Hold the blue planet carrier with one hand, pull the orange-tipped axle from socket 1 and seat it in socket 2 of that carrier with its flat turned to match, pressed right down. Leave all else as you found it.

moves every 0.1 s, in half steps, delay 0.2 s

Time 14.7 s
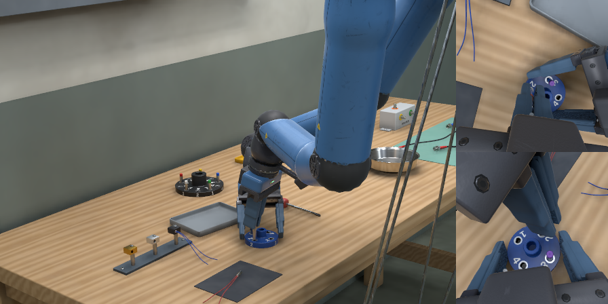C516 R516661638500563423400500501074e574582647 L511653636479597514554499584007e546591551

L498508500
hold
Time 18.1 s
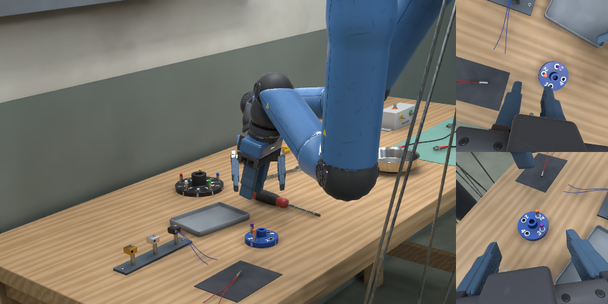C516 R517640658499564424400500502094e576581653 L510631626479597514555499584030e548592543

R500498500
hold
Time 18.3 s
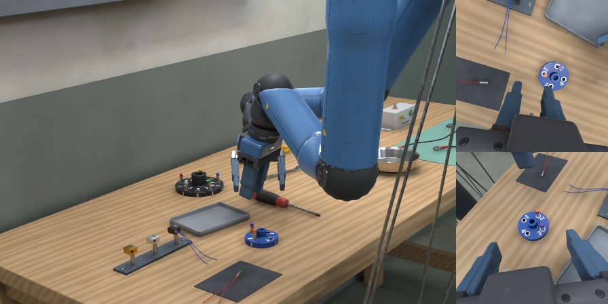C516 R517640658499564423400500501094e576581653 L510631626479597514555499584030e548592544

hold
L502500498
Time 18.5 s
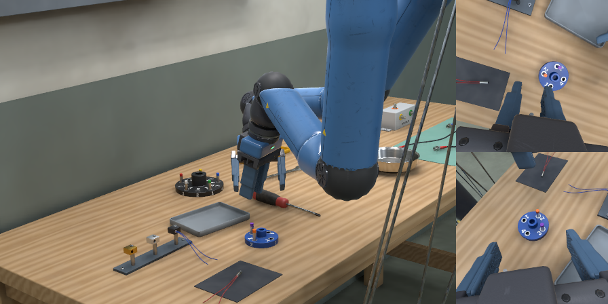C516 R517640658499564423400500501094e576581653 L511631626479597514555500584030e548592544

hold
hold
hold
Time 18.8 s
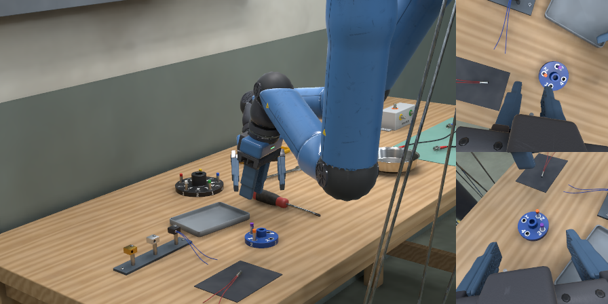C516 R516640658499564423400500501094e576581653 L511631626479597514555500584030e548592543

hold
hold
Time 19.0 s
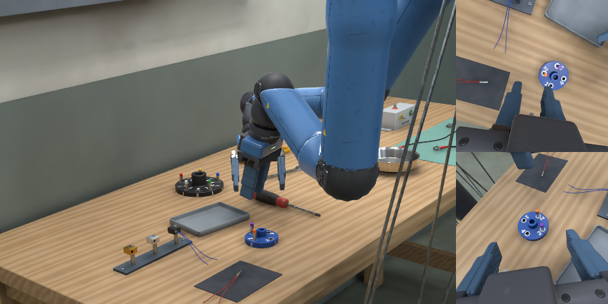C516 R516640658499564423400500501094e576581653 L511631626479597514555500584030e548592543

hold
hold
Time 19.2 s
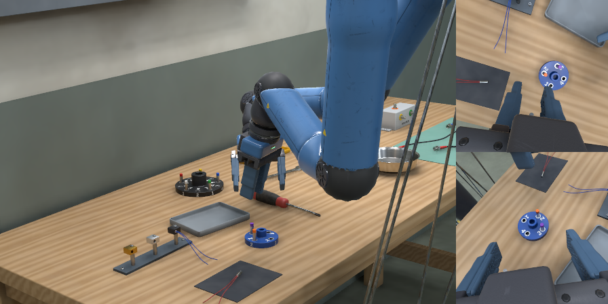C516 R517640658499564423400500501094e576581653 L511631626479597514555500584030e548592543

hold
hold
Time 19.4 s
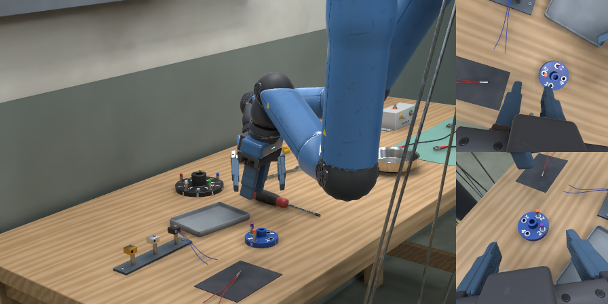C516 R516640658499564423400500501094e576581653 L511631626479597514555500584030e548592543

hold
hold
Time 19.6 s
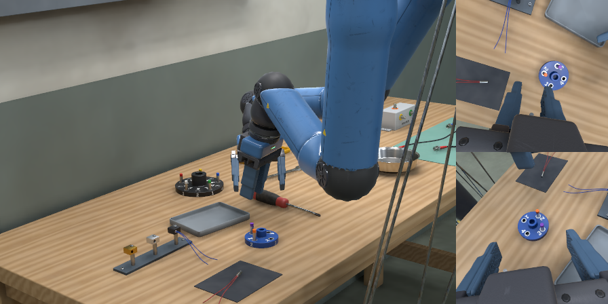C516 R516640658499564423400500501094e576581653 L511631626479597514555500584030e548592543

done
